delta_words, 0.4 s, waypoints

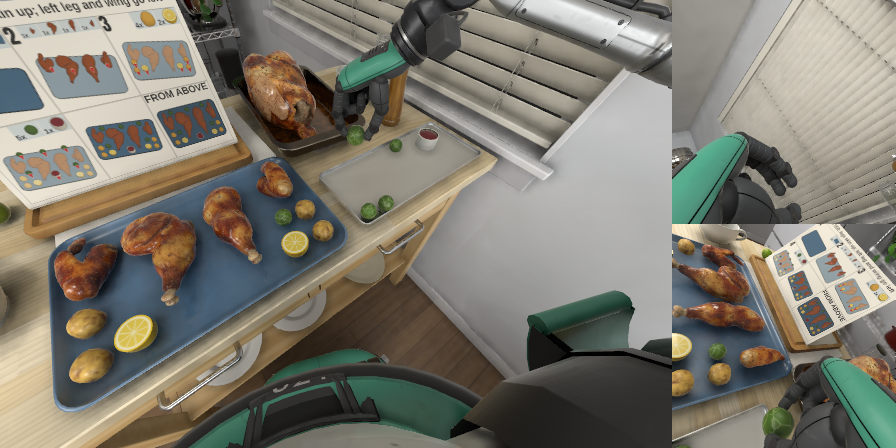R 41 247 376, 0 100 1, -97 0 24, 15, tips 15 26 124, 15 67 125, 6 45 63, -10 42 56, -22 42 51. L -255 32 354, 45 51 74, -24 86 -44, 14, tips 15 -32 124, 24 -62 125, 6 -61 125, -10 -40 66, -21 -39 60. Base. Head -14 49. Camera 413, 2 82 58, 100 -2 0

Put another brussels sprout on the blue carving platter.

R left 126 up 4 near 85 ccw 2 close 15t501517496i503483495m500499501r499500501l500500500 L right 0 open 1t500501500i500500500m500500500r500500500l500500500 B500500500
